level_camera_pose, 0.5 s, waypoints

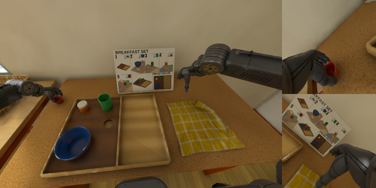R 207 329 397, 0 100 0, -10 0 99, 81, tips 13 -10 103, 18 89 104, 3 90 105, -11 90 102, -24 88 86. L -512 472 425, 0 100 0, 9 0 -100, 44, tips 13 -11 104, 18 -68 106, 3 -68 106, -10 -68 102, -23 -66 92. Base. Camera 504, 0 71 70, 100 0 0
R552582349500600500490500599081t500500500i500500500m500500500r500500500l500500500 L372618356500600500509500400044t500500500i500500500m500500500r500500500l500500500 B500500500

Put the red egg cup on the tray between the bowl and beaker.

L372618356500600500509500400027t501489498i500507499m501503499r500505500l500503500
